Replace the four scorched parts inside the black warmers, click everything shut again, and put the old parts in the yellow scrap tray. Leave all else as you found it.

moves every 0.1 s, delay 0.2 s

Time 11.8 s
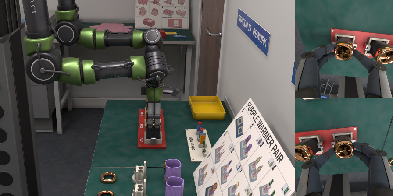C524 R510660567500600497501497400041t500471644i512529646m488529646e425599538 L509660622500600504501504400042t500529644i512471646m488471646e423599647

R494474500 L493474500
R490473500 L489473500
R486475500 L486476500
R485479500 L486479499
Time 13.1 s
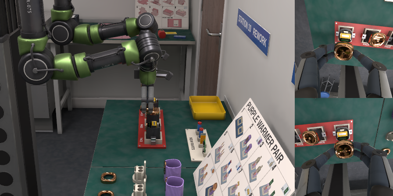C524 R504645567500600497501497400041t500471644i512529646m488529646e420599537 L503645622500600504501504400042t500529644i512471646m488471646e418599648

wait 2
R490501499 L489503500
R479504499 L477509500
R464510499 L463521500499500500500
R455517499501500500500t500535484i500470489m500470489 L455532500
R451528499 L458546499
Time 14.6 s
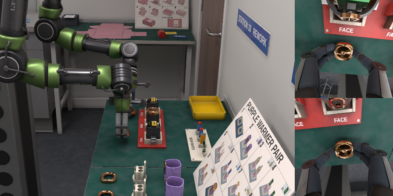C524 R482671566499600498501498400041t500471644i512529646m488529646e400597533 L485676621499600502501502400042t500529644i512471646m488471646e403597650

R499507500
hold
hold
hold
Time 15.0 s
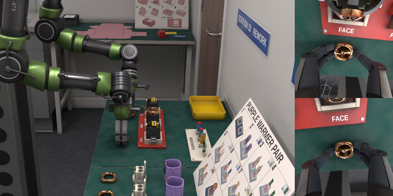C524 R482677566500600498501498400041t500471644i512529646m488529646e401597533 L485677621500600502501502400041t500529644i512471646m488471646e403598650

Rt500527490i500477493m500477493 Lt500472490i500523493m500523493
Rt500510498i500492499m500492499 Lt500490498i500508499m500508499
Rt500499500i500501500m500501500 Lt500501500i500499500m500499500
Rt500498500i500502500m500502500 Lt500502500i500498500m500498500
Rt500497500i500503500m500503500 Lt500503500i500498500m500498500
Rt500497500i500503500m500503500 Lt500504500i500497500m500497500
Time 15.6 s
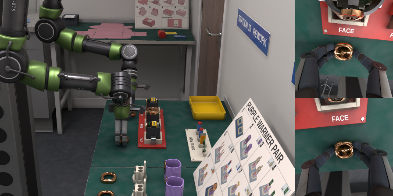C524 R482677566500600498501498400045t500469645i512531647m488531647e401597533 L485677621500600502501502400045t500531644i512468647m488469647e403598650

Rt500492500i500507500m500507500 Lt500509501i500493500m500493500
Rt500493501i500506500m500506500 Lt500510501i500494500
Lt500509501
Lt500507501
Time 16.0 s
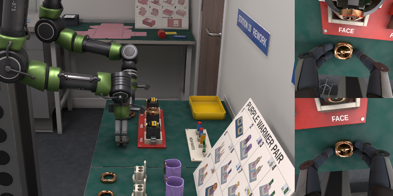C524 R482677566500600498501498400056t500463645i512536646m488536646e401597533 L485677621500600502501502400056t500536645i512464647m488464647e403598650

hold
hold
R500498500 L499499500
R500489500 L499489500t500502500
R500476499 L500476500t500501500
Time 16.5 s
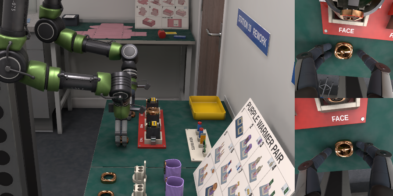C524 R482677566500600498501498400062t500460646i512539646m488539646e401597533 L485677621500600502501502400065t500543646i512461647m488461647e403598650

R503457497 L502457498t500497500
R507443493501500500500 L505444493t500496500
R519440482502500500500 L516442480
R530446472503500500500 L529449466
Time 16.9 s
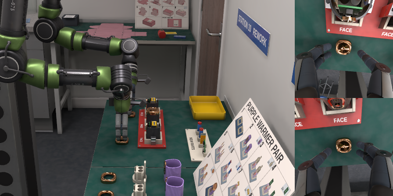C524 R483668566500600498501498400062t500460646i512539646m488539646e400597533 L486669621500600502501502400065t500543646i512461647m488461647e402597650

R538460465503500500500 L540465453501500500500
R540474465503500500500 L547481446
R534485469 L545492448
R526491476 L540497453
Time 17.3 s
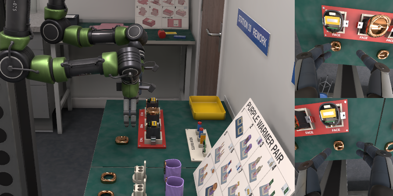C524 R492652558500600502501502400062t500460646i512539646m488539646e404598536 L495654611500600503501503400062t500541646i512461647m488461647e410599651

R515494485501500500500 L529500465500500500500
L519503476
R501498498500500500500 L510503487
hold
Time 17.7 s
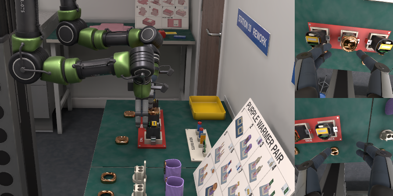C524 R500649550500600504501504400062t500460646i512539646m488539646e413599538 L507653597499600504501504400062t500541646i512461647m488461647e426599646

hold
hold
hold
hold
Rt500498501i500502501m500502501
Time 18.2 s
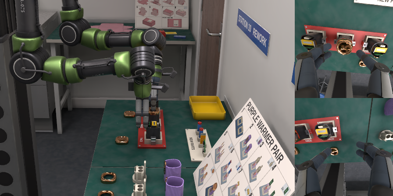C524 R500649550500600504501504400062t500460646i512539646m488539646e414599538 L509654594500600503501503400062t500541646i512461647m488461647e430599644

Rt500490502i500510502m500511502
Rt500479502i500522502m500523502
Rt500472500i500528500m500528500
Rt500476498i500525498m500524498
hold
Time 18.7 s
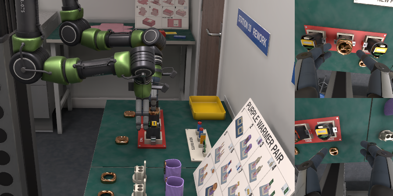C524 R500649550500600504501504400093t500445648i512555649m488555649e414599538 L509654594500600503501503400062t500541646i512461647m488461647e430599644

Rt500494498
hold
hold
Rt500508500i500492500m500492500 L499508500
Rt500512500i500488500m500488500 L499515500
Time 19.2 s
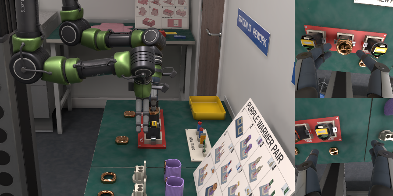C524 R500649550500600504501504400126t500425645i512574647m488574647e414599538 L509654594500600503501503400062t500541646i512461647m488461647e430599644

Rt500512500i500489499m500490499 L499520500
Rt500511500i500490499m500490499 L499519500
Rt500511500i500489500m500490500 L499513501
Rt500511500i500488500m500488500
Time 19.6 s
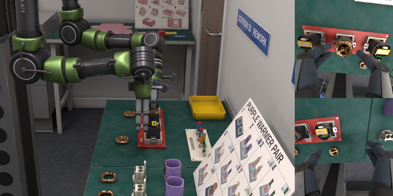C524 R500649550500600504501504400109t500436646i512562647m488562647e414599538 L509658594500600503501503400062t500541646i512461647m488461647e430599644

Rt500511500i500488500m500488500
Rt500511496i500488496m500489497 L499501500
Rt500511491i500488490m500488491 L499500500
Rt500513485i500487485m500487485
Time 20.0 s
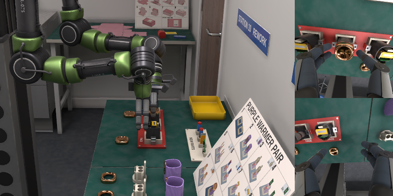C524 R500649550500600504501504400082t500450646i512549647m488549647e414599538 L509661594500600503501503400062t500541646i512461647m488461647e430599644

Rt500512487i500489488m500489487
Rt500511493i500490494m500490493
Rt500503499i500499499m500499499 Lt500498500i500502500m500502500
Rt500502499i500498499m500498499 Lt500490500i500510500m500510500
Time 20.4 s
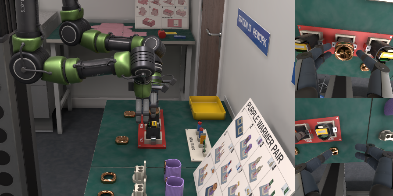C524 R500649550500600504501504400049t500466632i512532633m488532633e414599538 L509661594500600503501503400062t500541646i512461647m488461647e430599644

Rt500505498i500496499m500496499 Lt500488500i500512500m500512500
Rt500514493i500489496m500489496 Lt500488500i500512500m500512500
Rt500503500i500497500m500497500 Lt500495498i500503499m500503499
Rt500498502 Lt500482494i500512497m500512497
